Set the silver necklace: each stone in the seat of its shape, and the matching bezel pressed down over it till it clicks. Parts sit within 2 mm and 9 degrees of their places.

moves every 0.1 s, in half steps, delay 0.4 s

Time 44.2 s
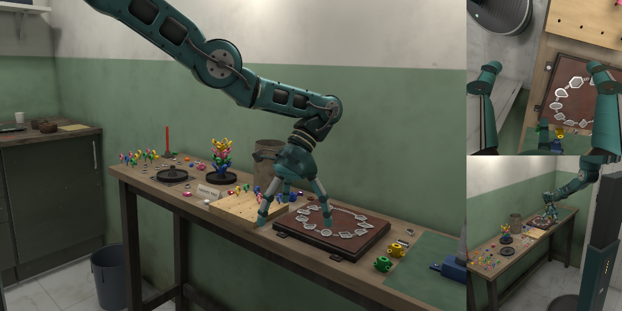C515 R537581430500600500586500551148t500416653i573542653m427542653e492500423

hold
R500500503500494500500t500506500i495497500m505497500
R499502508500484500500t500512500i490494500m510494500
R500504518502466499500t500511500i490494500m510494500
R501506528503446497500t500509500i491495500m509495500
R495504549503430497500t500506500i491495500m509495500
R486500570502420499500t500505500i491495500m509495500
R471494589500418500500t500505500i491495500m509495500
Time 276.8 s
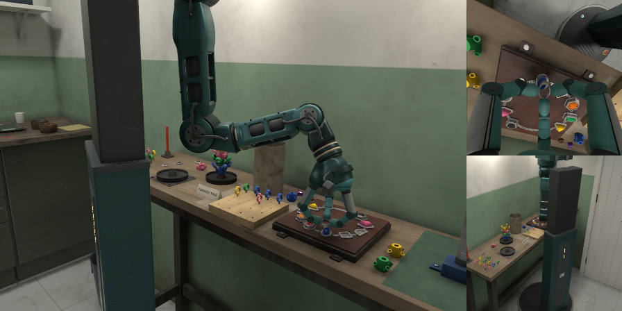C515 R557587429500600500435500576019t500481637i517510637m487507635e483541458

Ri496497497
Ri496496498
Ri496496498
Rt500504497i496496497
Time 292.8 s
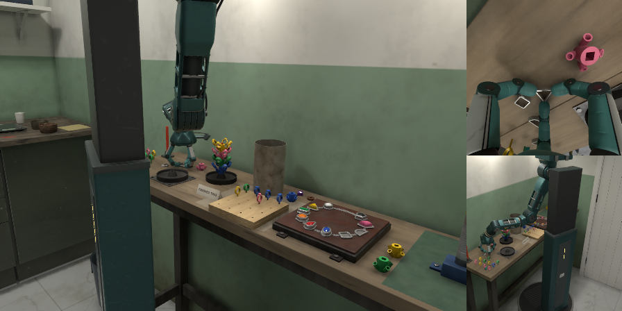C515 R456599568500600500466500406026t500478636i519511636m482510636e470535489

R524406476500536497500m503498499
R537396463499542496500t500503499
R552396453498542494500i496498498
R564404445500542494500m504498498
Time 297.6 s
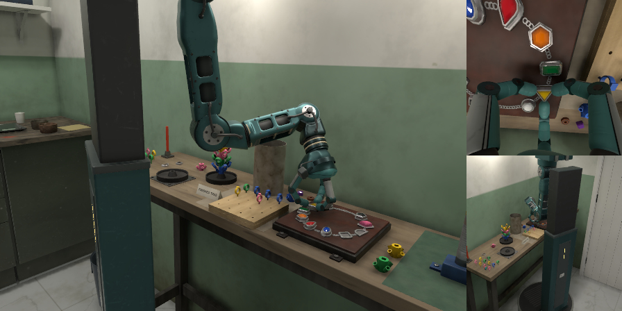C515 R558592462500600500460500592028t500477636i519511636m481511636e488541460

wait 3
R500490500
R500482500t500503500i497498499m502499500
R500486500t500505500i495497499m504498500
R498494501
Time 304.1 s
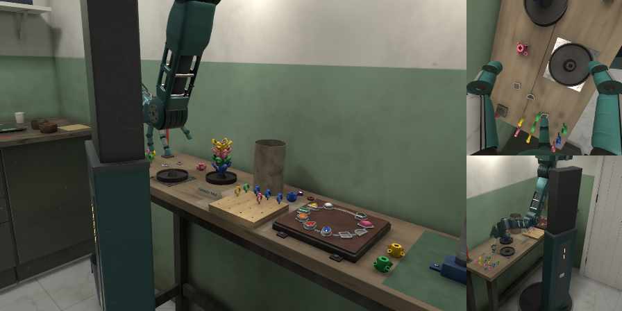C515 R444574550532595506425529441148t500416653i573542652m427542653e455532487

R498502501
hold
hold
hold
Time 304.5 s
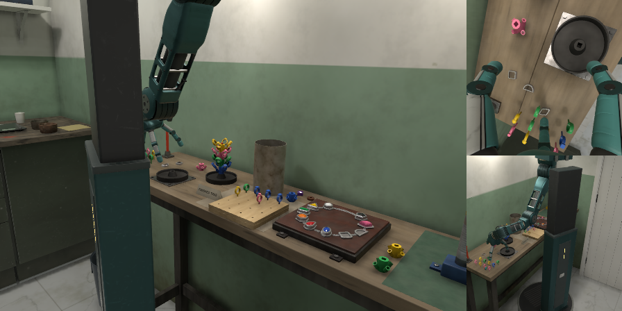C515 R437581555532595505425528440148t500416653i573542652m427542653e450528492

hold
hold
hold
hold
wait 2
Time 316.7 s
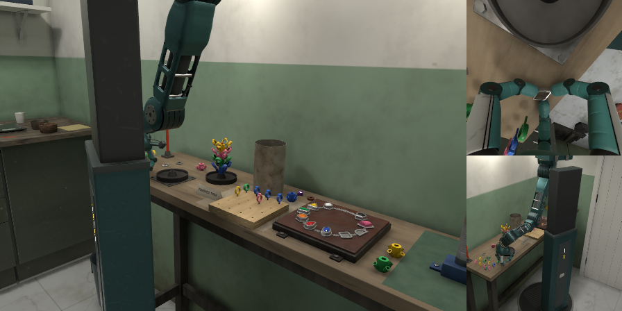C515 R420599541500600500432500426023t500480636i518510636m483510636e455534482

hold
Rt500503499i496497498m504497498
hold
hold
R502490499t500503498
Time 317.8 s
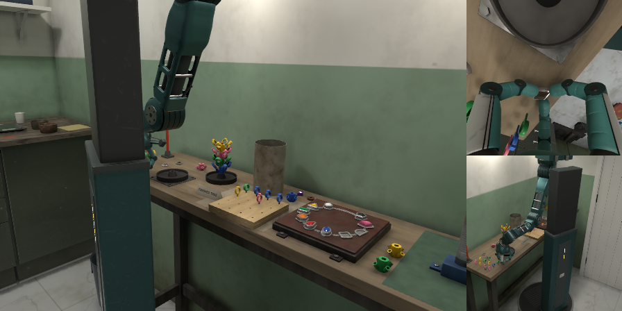C515 R420597541500600500432500426020t500481636i516509637m485509637e456534482

R605488423501532507500
R606492424499534508500
R606494427498536507500
R609496430495538507500
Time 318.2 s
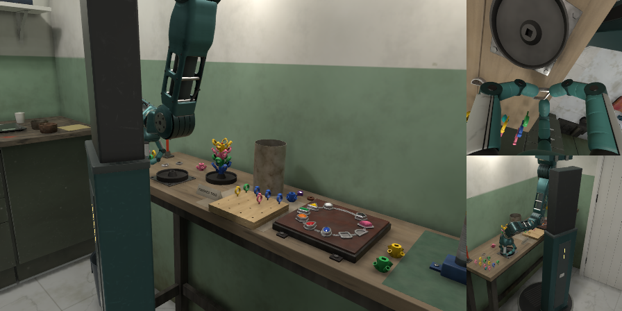C515 R431588533497600502424499435020t500481636i516509637m485509637e465538473

R610496432491540508500
R611494433488542508500
R610492434485544505500
R607492437483544502500
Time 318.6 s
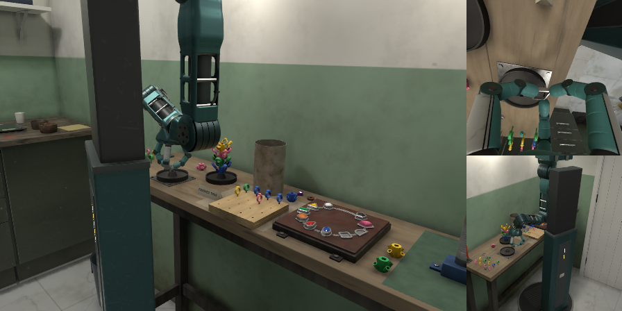C515 R454585516491600504410494456020t500481636i516509637m485509637e482541455

R605492438480544501500i496497497m504496497
R608490439479546500500
R611492436478548496500i496497497m504496497
R610494432479548491500i496497497m504496497
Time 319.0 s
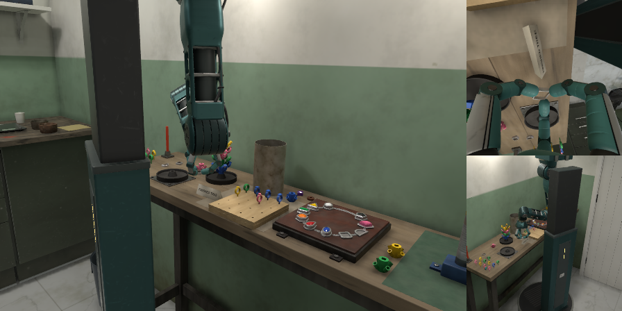C515 R478584501485599499402485487020t500481636i516509637m485509637e486538437

R609496430482546489500i496497497m504496497
R610498429487546485500i496497497m504496497
R612500427490546485500i496497497m504496497
R612504430494544484500i497497497m504496497
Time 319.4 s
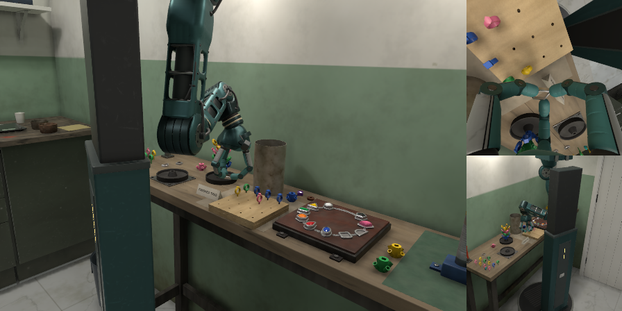C515 R501582487482598491404485524020t500481636i516509636m485509636e472538436

R613506432498542483500i497497497m504496497
R616508432501540483500i497497497m504496497
R617510434505538485500i497496498m504496497
R618510438507538486500i497496498m504496497
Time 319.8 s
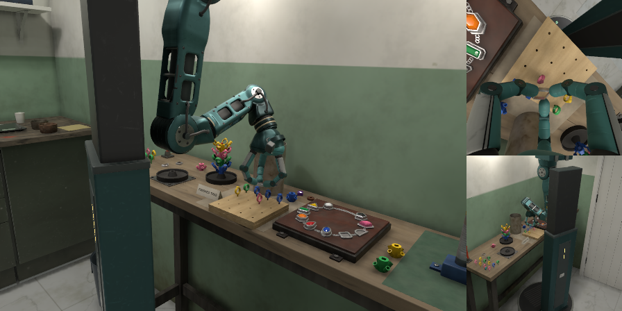C515 R524581471485598488418495558020t500481636i516509636m485509636e468540449

R618510438507540486500i497496498m504496497
R617512439504538489500i497497498m503496497
R612512443503536492500i497496498m503496497
R593510454502530493500i497496498m503496497
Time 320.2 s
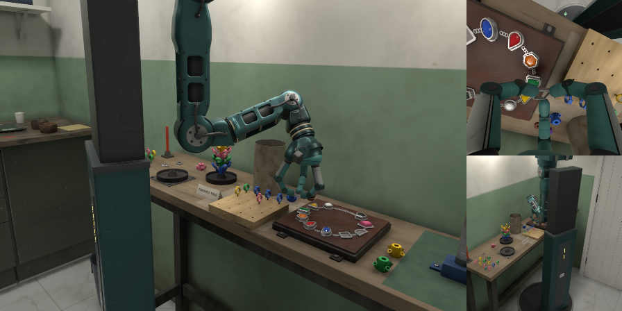C515 R549583456492600494440500580020t500481636i516509636m485509636e480541458

R566508467499522496500i497496498m503496497
R540506482499512498500i497496497m503496497
R520502493499506498500i497496497m503496497
Ri497496497m503496497
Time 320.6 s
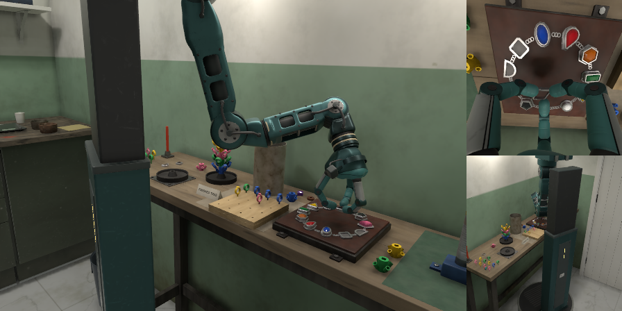C515 R573586443498600500465499594020t500481636i516509636m485509636e502538459

Ri497496498m503496497
Ri497496498m503496497
R502500499i497496498m503496498
Ri497496498m503496498
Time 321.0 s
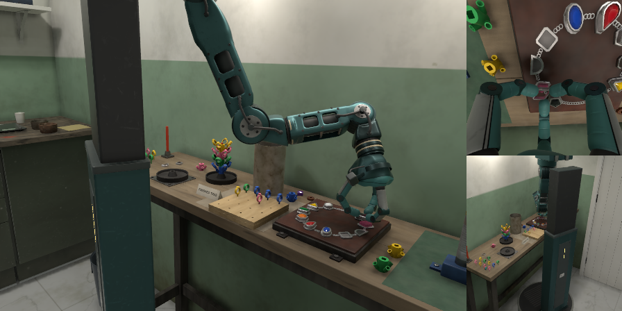C515 R583587438500600500477500597020t500481636i516509636m485509636e513535457

Rt500504498i497496498m503496498
Ri497496497m503496497
Ri497496497m503496497
Rt500503498i497496497m503496497
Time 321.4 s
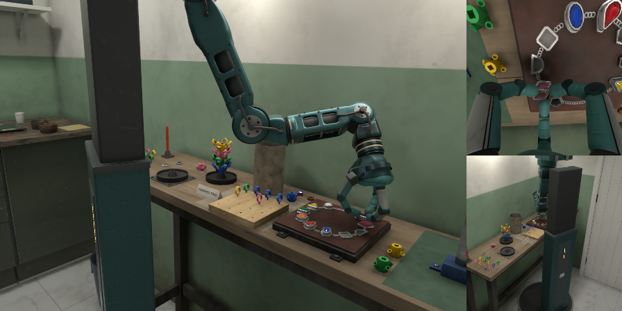C515 R583587438500600500477500597020t500481636i516509636m485509636e513535457

R500506500500504500500i497496498m503496498
R499514498500508500500i497496498m503496497
R500516497i497496498m503496498
R502514499500502500500t500504498i497496498m503496498
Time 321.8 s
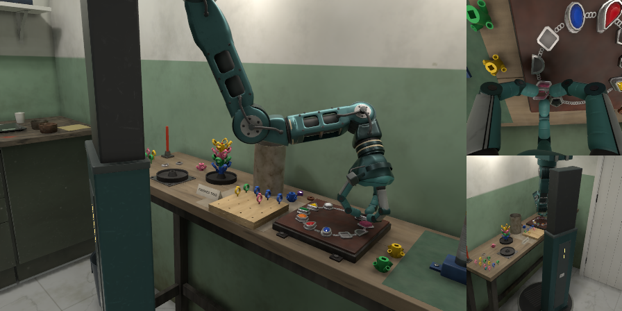C515 R583587438500600500477500597020t500481636i516509636m485509636e513535457

R500512500i498496498m503496498
R500510500t500503498i498497498m502497498
Rt500501500i499499499m501499499
Rt500499500i500500501m500500499
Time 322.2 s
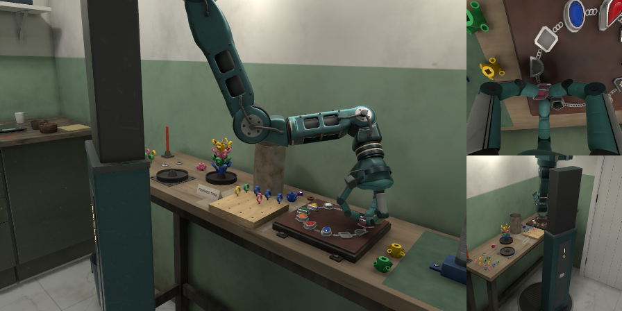C515 R583590438500600500480500598020t500481636i516509637m485509636e513534457

Rt500498500i501501500m499501500
Rt500497500i502501500m498501500
R500502500t500496500i503502500m497502500
Rt500498500
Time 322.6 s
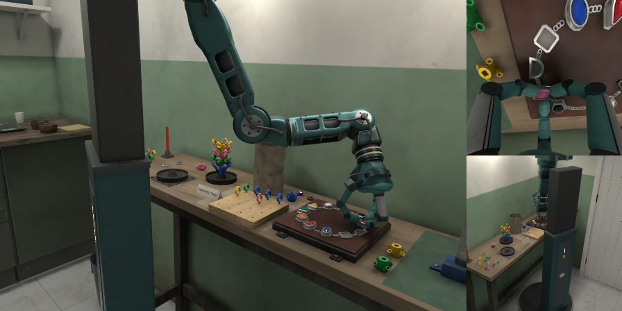C515 R583591438500600500480500598020t500481636i516509636m485509636e514534457

Ri502501500m498501500
Rm498501500
hold
hold
hold
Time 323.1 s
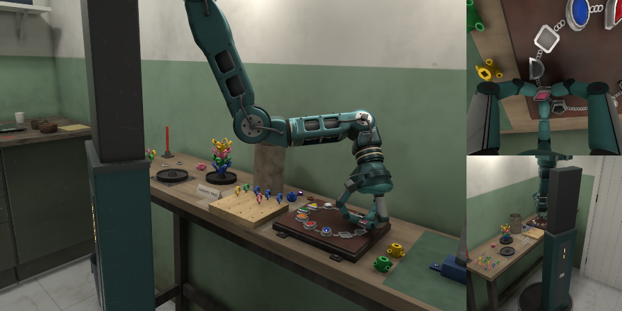C515 R583592438500600500480500598027t500477636i519511637m482510636e513534457

R500490500
R500482500t500503500i498499500m502499500
R500486500t500505500i496498500m504498500
Ri496498500
Rt500504500i496498500m504498500
Rt500503501i496498500m504498500
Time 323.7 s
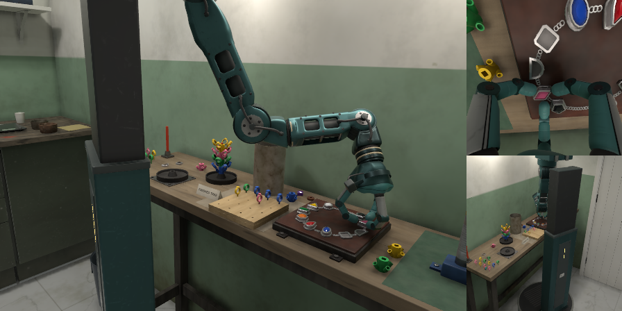C515 R583591438500600500480500598028t500478636i519511636m481511636e513534457

Rt500499500i498499499m502499499
Rt500501500i498499500m501499500
Rt500501499i498499499m502499499
hold
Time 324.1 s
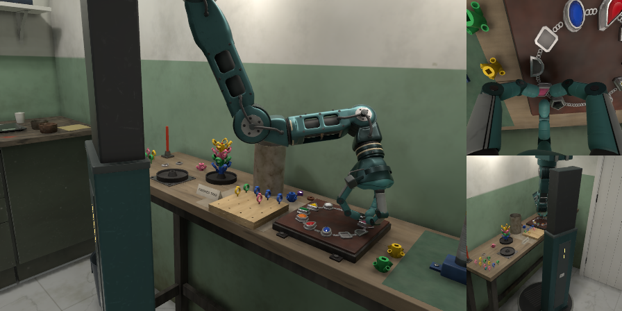C515 R583589438500600500480500598019t500483636i516509636m484509636e513534457

Rt500500501i499500500m501500500
Rt500501500i499499500m501500500
Rt500501501i501500501m500500501
hold
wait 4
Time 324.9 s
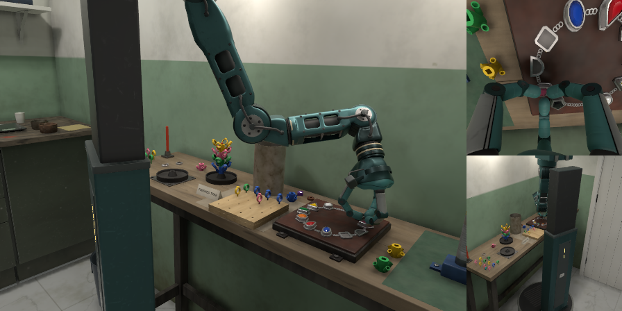C515 R583589438500600500480500598012t500485637i512507636m488507636e514534457

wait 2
R500506500
R500512500
R500518500
R498524501
R498530501t500499501m499500501
R498534501
R498534501t500498502
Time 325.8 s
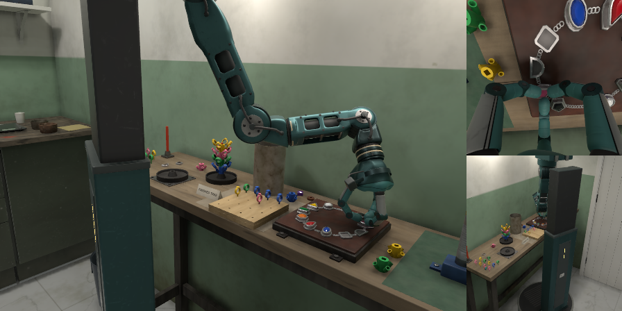C515 R583591438500600500480500598012t500486636i513507636m488507636e514534457

Rt500499501i499500501m500500501
hold
hold
R498508501
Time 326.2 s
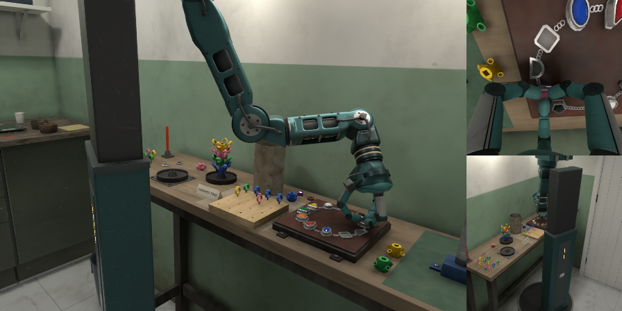C515 R583591438502600499480501598012t500486634i513508634m488507634e514534457

R498488501t500498503i501500503m499501503
R498474501501504502500t500495502i504502502m496502502
R497458508505510496500t500496501i504502501m496502501
R485440531517520486500t500491501i508505501m492505501
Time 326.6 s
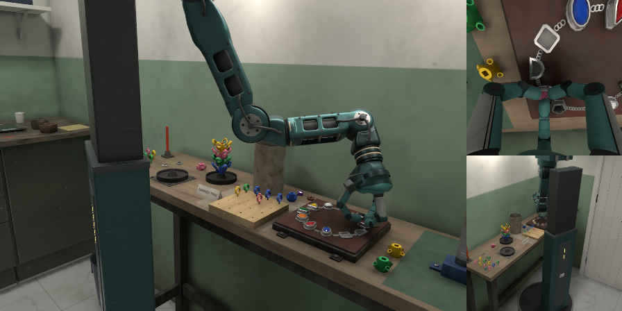C515 R583592438501600499480501598013t500486633i513508633m488507633e514534457

R476426555530528474500t500488501i511506501m489507501
R470422576544528465500t500485504i514508506m485508506
R468422588551526461500t500486510i516509513m484509513
R465420594555526463500t500483515i513508513m487508513
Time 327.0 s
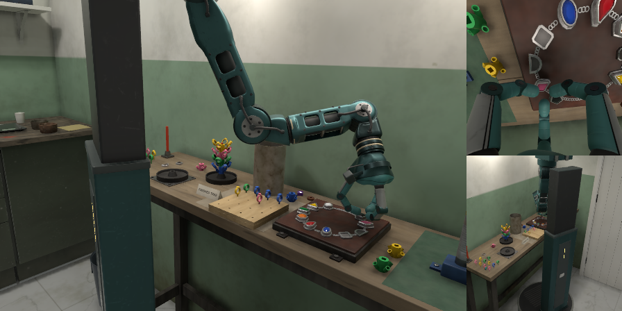C515 R583585439503600503486498599020t500481636i516509636m484509636e513535457

R465420594561524466500t500482511i516509510m484509510
R463420592563522472500t500481506i516509505m484509505
R462422594565520478500t500486501i513507502m487507502
R459426596568518487500
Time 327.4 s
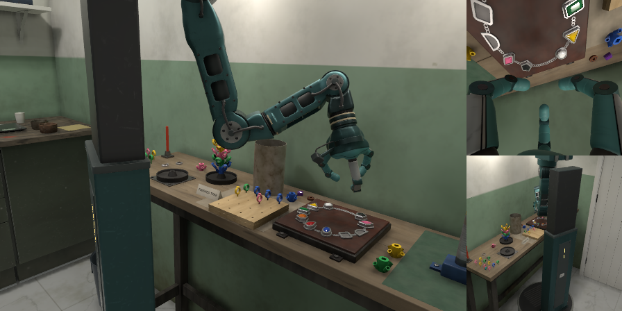C515 R577567457532590530502467594059t500463644i533519646m467519646e501538458

R452432597570516498500
R444442598570512511500t500499500
R436454600569510525500
R426470601565506539500
